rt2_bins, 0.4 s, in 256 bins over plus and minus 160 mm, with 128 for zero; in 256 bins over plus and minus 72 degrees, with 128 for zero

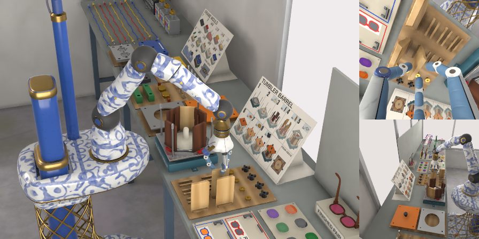R 428 -274 137, 0 0 -100, 0 100 0, 34, tips 0 -25 147, 21 12 147, -21 12 146. Base. Camera -224 -1748 1349, 27 80 -53, 95 -32 0

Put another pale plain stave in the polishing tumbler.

0 128 128 119 128 128 128 195 128 128 128 128 128 128 128 128 128 128 128 128
